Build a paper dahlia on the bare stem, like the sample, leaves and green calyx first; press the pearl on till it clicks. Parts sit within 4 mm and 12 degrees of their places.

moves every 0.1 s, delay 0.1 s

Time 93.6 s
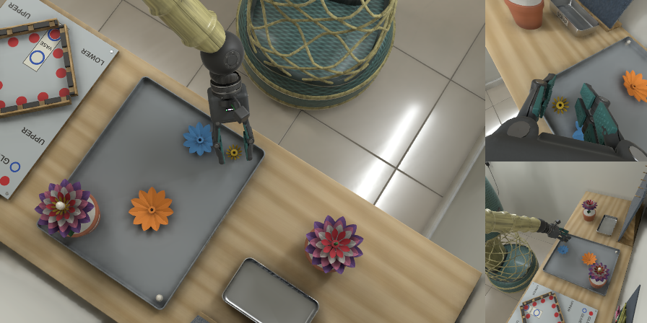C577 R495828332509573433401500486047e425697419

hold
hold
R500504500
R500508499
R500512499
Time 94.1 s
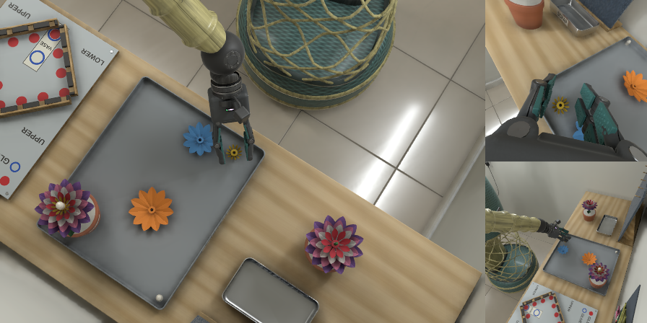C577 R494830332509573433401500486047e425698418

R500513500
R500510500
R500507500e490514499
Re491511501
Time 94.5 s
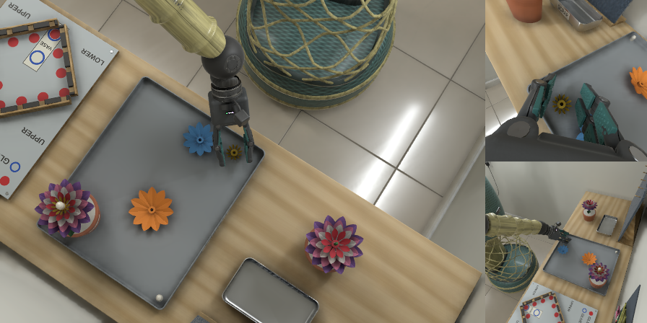C577 R494834332509573433401500486047e422703416

hold
hold
R501500500500500500494
hold
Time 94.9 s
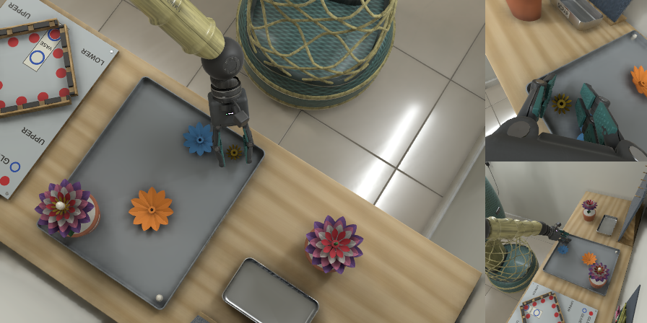C577 R494835332509573433401500486047e421704416

R500500500
hold
R501499500500500500496
hold
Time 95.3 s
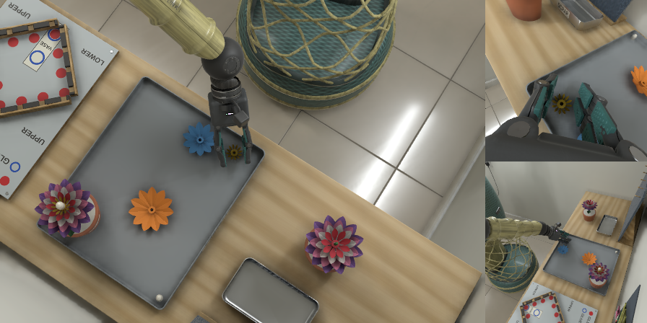C577 R494835332509573433401500486038e421704416

hold
hold
R501493499
R503486498
R507480494
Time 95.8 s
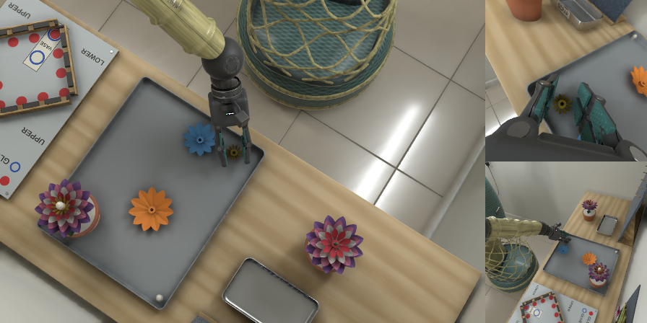C577 R494833332509573433401500486037e422702417

R510478490
R514476485500501500500
R518474481
R522472477500502500500
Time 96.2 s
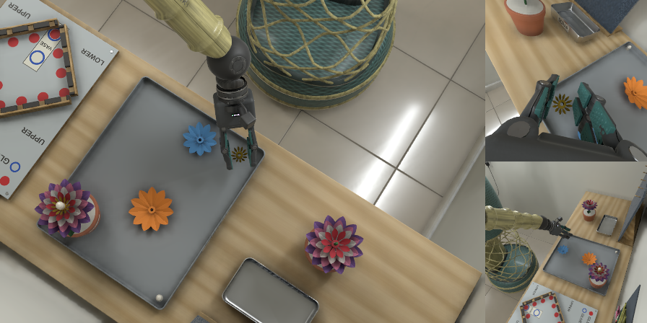C577 R499823327509573433401500487037e432692416

R526472473500502500500
R529472470500502500500
R530472469500502500500
R530471469
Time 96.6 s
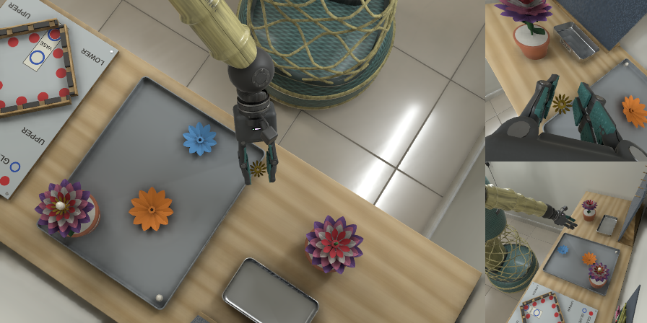C577 R510811315507573432400500490037e452680412

R530471469500501500500
R530472468500502500500e557478495
R530473468e559481496
R530473468500502500500e562482498
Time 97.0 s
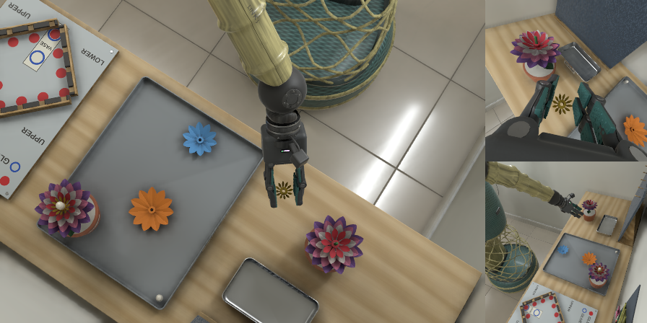C577 R523799301505574432400500493037e477670410

R529473470500502500500e564485501
R527476472e558490501
R523480475499501500500e540498498
R519486478499502500500e517504493
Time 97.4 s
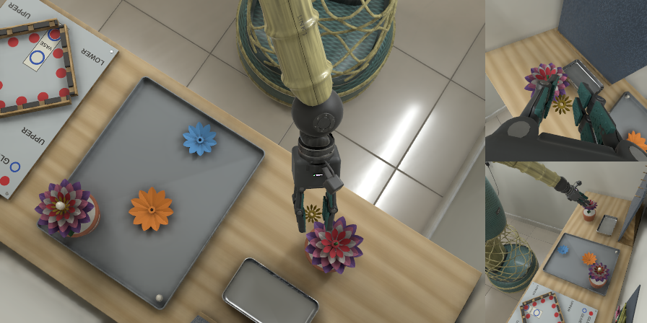C577 R535788288504574432400500494037e501666410

R516491481e503509490
R515496483500501500500e502510489
R514501486
R510507489
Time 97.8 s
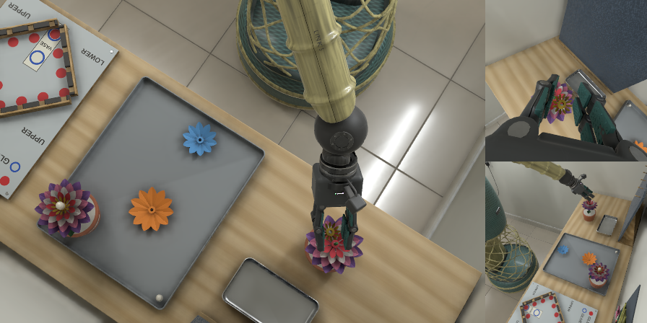C577 R542785280502574432400500496037e502670405

R507513493
R504515496500501500500
R502514498
R501511499e505504495
